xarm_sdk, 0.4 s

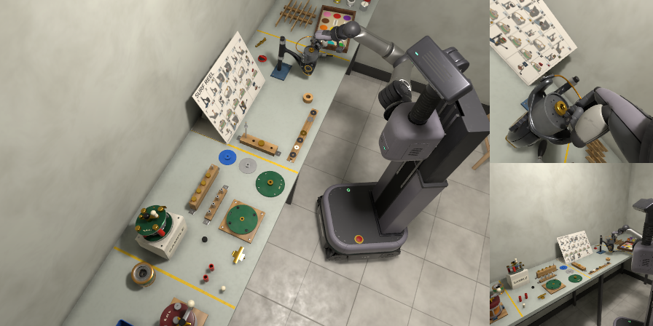R 320 -532 207, 21 -12 -97, 85 -47 24, 0, tips 17 37 67, 13 46 106, 5 37 63, -9 34 56. Base. Camera 725 806 1515, -3 -50 -87, -100 6 0
arm.set_servo_cartesian([320.4, -531.9, 206.6, 166.1, -0.1, 60.7])
arm.set_gripper_position(0)
arm.move_thumb(17.4, 37.2, 67.3)
arm.move_index(13.4, 46.2, 106.3)
arm.move_middle(4.7, 36.8, 63.0)
arm.move_ring(-8.5, 33.9, 55.7)
base.move(0.0, 0.0, 0.0)

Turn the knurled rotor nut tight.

arm.set_servo_cartesian([341.1, -515.6, 206.7, 166.2, -0.1, 61.0])
arm.move_thumb(17.2, 37.3, 68.0)
arm.move_index(15.8, 34.3, 102.5)
arm.move_middle(4.9, 37.0, 63.7)
arm.move_ring(-8.5, 34.0, 55.7)
base.move(-0.4, -0.6, -0.1)
